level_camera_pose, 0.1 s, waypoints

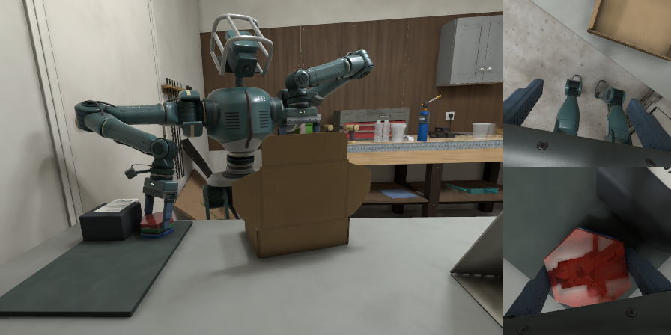R -289 283 670, -16 97 -20, -77 1 64, 87. L 158 100 811, 4 99 -9, -95 1 -30, 105. Base. Camera 331, -1 20 98, 100 4 0
R428571418484597480423501564087 L539525453504599491405501470105 B500500500

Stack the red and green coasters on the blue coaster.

R428571418484597480423501564106
